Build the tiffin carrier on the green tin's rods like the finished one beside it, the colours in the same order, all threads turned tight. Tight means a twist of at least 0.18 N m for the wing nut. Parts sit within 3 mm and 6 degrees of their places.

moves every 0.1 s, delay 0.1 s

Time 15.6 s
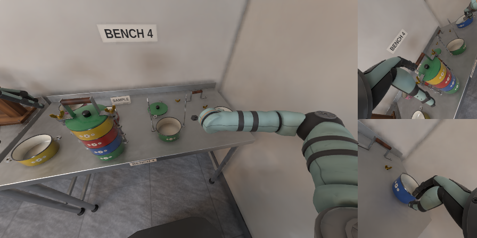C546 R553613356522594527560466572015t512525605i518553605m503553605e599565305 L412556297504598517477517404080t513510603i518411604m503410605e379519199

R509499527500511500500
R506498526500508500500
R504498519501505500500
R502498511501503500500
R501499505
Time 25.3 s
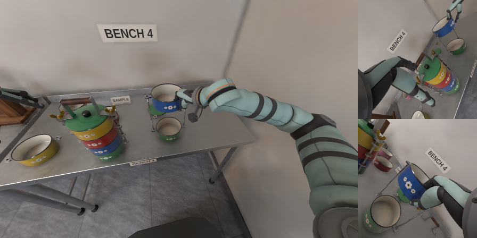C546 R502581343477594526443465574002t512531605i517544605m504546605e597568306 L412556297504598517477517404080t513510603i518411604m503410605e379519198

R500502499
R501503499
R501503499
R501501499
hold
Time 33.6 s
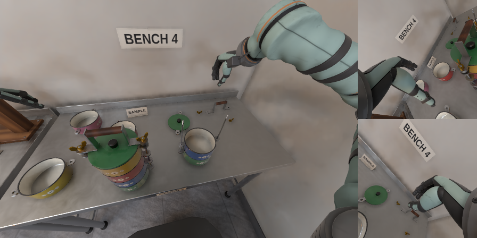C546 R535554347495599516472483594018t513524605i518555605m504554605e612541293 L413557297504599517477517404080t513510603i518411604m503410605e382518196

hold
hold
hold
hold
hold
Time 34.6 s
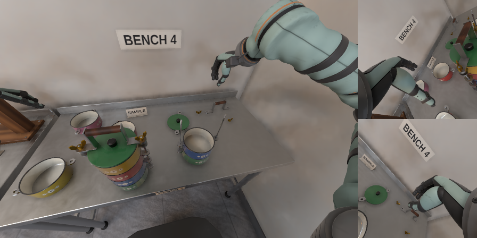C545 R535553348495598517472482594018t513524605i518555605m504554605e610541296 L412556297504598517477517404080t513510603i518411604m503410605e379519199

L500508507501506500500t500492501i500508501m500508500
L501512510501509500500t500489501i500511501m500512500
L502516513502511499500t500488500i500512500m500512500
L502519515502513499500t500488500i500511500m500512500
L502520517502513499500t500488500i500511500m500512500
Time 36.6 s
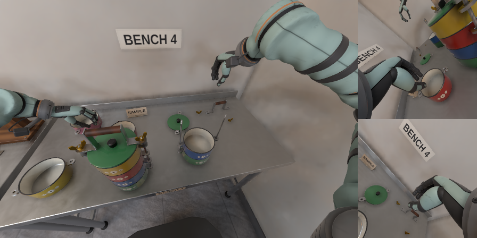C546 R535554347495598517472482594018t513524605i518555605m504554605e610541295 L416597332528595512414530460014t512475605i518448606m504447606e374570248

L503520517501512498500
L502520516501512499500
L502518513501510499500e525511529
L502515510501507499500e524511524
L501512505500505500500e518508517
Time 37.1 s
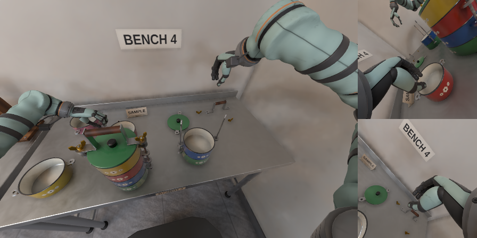C546 R535554347495598517472482594018t513524605i518555605m504554605e610541295 L417609341534594507408534481015t512475604i518447606m504447605e386577264

L501508501e512505510
hold
hold
L500499499
hold
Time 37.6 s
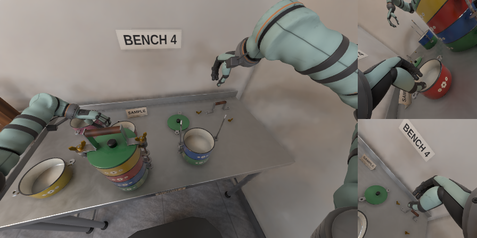C546 R535554347495598517472482594018t513524605i518555605m504554605e610541295 L417613343534594505407534485015t512475604i518447606m504447605e391580268

hold
L501503498
L501508497
L501514497e507513502
L501519497e509515502
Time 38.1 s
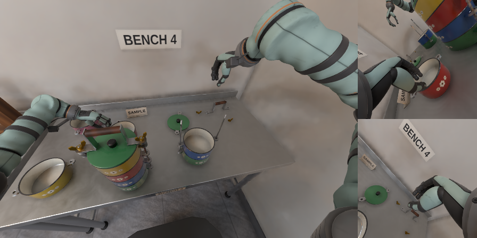C546 R535554347495598517472483594018t513524605i518555605m504554605e610541295 L417615343534594505407534485015t512475604i518447606m504447605e391581268

L501524498
L500524499
L500522498
L500517498
L501511499
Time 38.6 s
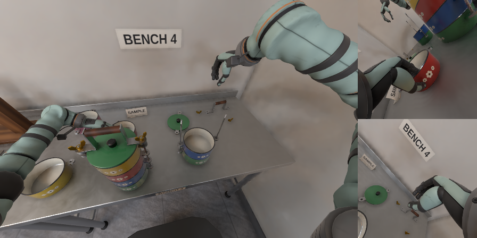C546 R535553347495598517472482594018t513524605i518555605m504554605e610541295 L417628342534594505407535485015t512475604i518447606m504447605e395587269

L501505499
L500501499
L500499498
hold
Lt500497500i500504500m500502500
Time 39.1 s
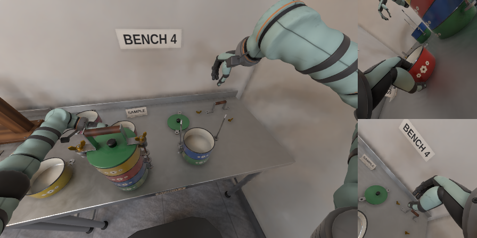C546 R535553347495598517472482594018t513524605i518555605m504554605e610541295 L417632342534594505407534485015t512475604i518447606m504447605e397588270

Lt500495500i500506500m500504500
Lm500504500
L501498499501500500500t500496500i500507499m500505500
Lt500501500i500506499m500505500
Lt500501500i500505500m500505500
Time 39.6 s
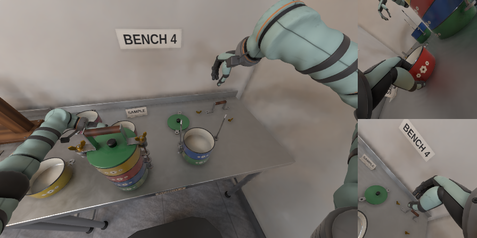C546 R535553347495598517472482594018t513524605i518555605m504554605e610541295 L417632342534594506407534485006t513471605i518453606m504451605e397588269

Li500499500m500505500
Lt500496499i500501499m500500499
Lt501491497i499505497m500500499
Lt502486496i499507497m500501499
Lt503485495i500504497m500502499
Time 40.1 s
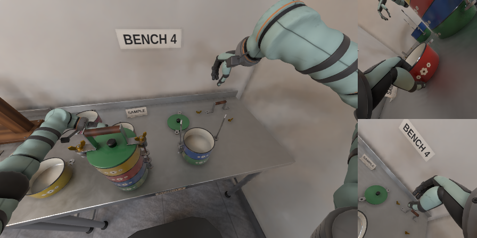C546 R535553347495598517472482594018t513524605i518555605m504554605e610541295 L417632342534594506407534485003t512472605i518458605m504455605e397588269

L500495498m500504498
L500492498i500502498
L501488498t503488496i499504498
L501484498
L500486498
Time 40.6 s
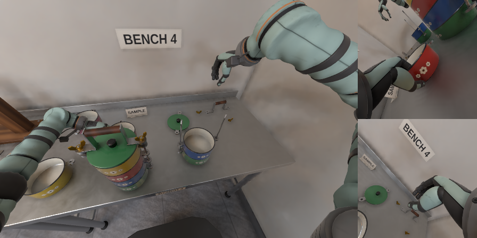C546 R535553347495598517472483594018t513524605i518555605m504554605e610541295 L418630342534594506407534485001t512469604i518458605m503455605e396588269

L500489499
L501493499
hold
hold
hold
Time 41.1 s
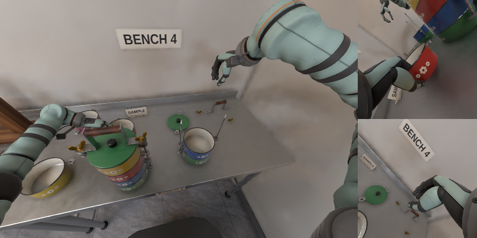C546 R535553347495598517472483594018t513524605i518555605m504554605e610541295 L417626342534594506407534485000t512469604i517458605m503455605e394587268

L502493499
L505487499
L510479500
L514471501
L517464502
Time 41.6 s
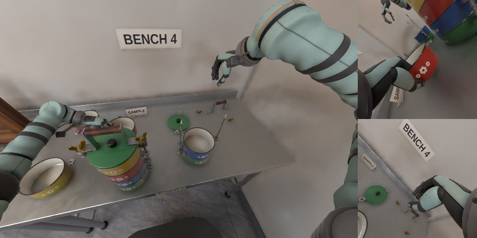C546 R535553347495598517472483594018t513524605i518555605m504554605e610541295 L419623343533594506407534485001t512470604i517458605m503455605e393586268

L519460502
L520458502500500499500
L520458503
L520458503
L520458503
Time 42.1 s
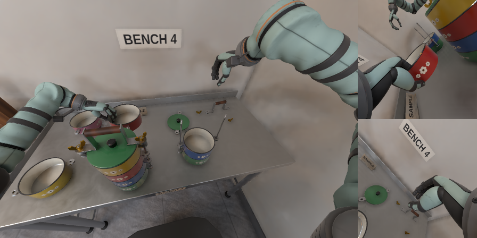C546 R535553347495598517472483594018t513524605i518555605m504554605e610541295 L430601345533594506407534485000t512469604i517458605m503455605e392579270

L520458503e504478511
L520458502
L520458502
L520459502
L520459503
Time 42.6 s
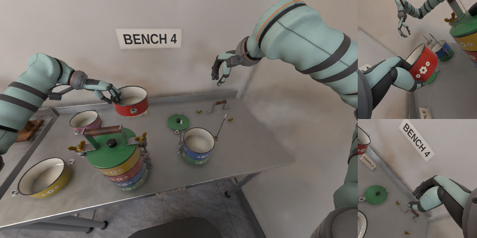C546 R535553347495598517472483594018t513524605i518555605m504554605e610541295 L441579347533594506407534485000t512469604i517458605m503455605e394567276

L519458503
L520458502t502489497m501504498
L519459502
L517463502
L515469501
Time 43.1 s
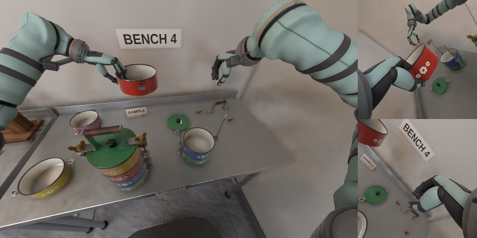C546 R535553347495598517472483594018t513524605i518555605m504554605e610541295 L451557349533594506407534485001t512470604i517458605m504455605e401554282

L510477500
L506485500
L502492499
L500496498
hold
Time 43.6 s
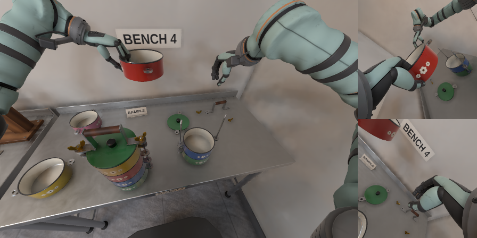C546 R535553347495598517472482594018t513524605i518555605m504554605e610541295 L457547351534594506407534485000t512469604i517458605m504455605e406547285

hold
hold
hold
L499498498
hold
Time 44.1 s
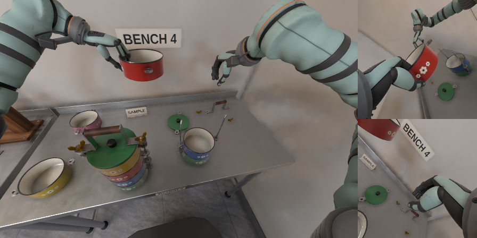C546 R535553347495598517472482594018t513524605i518555605m504554605e610541295 L457547350534594506407534485000t512469604i517458605m504455605e406547285

hold
L499498498
hold
hold
B497499501
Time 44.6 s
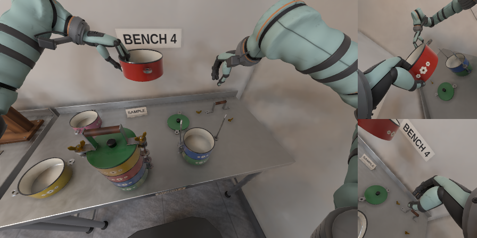C546 R535553347495598517472483594018t513524605i518555605m504554605e610541295 L456547350534594506407534485000t512469604i517458605m504455605e405547285

B487494502
Li500505498m500505497 B474488504
B462482506
B453478507
B448476507
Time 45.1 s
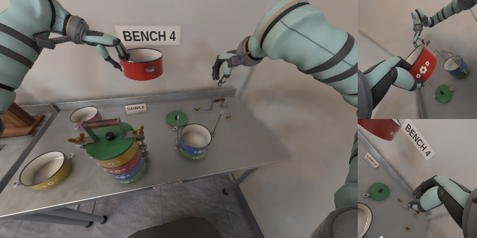C546 R535553345495599516472483594018t513524605i518555605m504554605e612540292 L457547349534594505407534485000t513470604i517458605m504456604e406547282

B448476508
B452477508
B460480506
B470486504
B483492502
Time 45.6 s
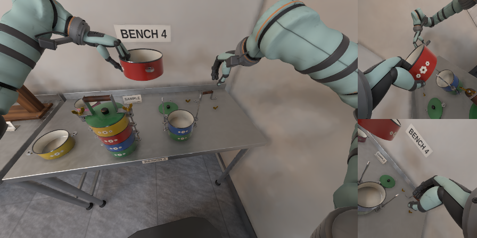C545 R535553347494598517472482594018t513524605i518555605m504554605e610541295 L456546351534594506407534485000t513470604i518458605m504456604e406548284

hold
hold
hold
L500497497
hold
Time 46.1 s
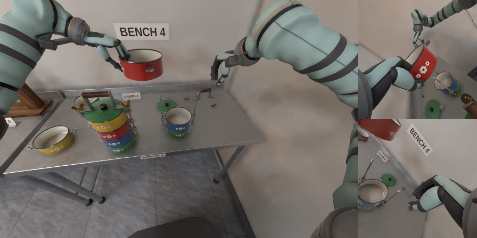C546 R535554347495599516472483594018t513524605i518555605m504554605e610541294 L456547351534594505407534485000t513470604i518458605m504456604e406547284

hold
hold
hold
hold
hold
